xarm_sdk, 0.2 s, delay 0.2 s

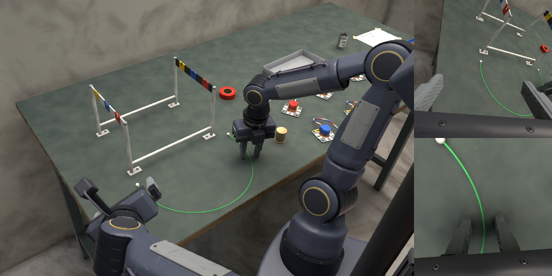R 282 -334 12, 0 0 -100, -85 -53 0, 33. L 451 75 192, 42 -73 -54, -63 -66 41, 110. Camera 167 482 778, 22 -72 -66, -95 -32 4
right.set_servo_cartesian([282.1, -334.4, 12.0, 180.0, 0.0, -57.7])
right.set_gripper_position(252)
left.set_servo_cartesian([450.5, 74.9, 192.1, 142.9, -47.2, -14.2])
left.set_gripper_position(850)

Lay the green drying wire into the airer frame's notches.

right.set_servo_cartesian([281.4, -334.2, 7.6, 180.0, -0.1, -57.7])
right.set_gripper_position(206)
left.set_servo_cartesian([450.7, 74.8, 192.1, 143.0, -47.2, -14.3])
